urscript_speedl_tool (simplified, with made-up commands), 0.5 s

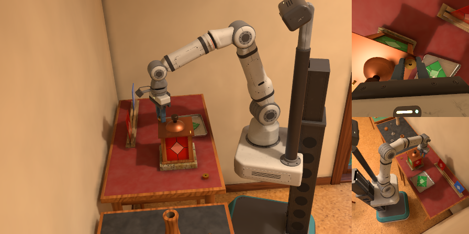R -116 813 1376, -1 100 0, -49 -1 87, 26. Base. Camera 997, -3 51 86, 100 6 0

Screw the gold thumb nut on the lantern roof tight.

speedl(in_tool([0.000, 0.000, 0.001, 0.00, 0.01, -0.11]), a=5)
rq_move(171)
set_base([0.000, 0.000, 0.000])
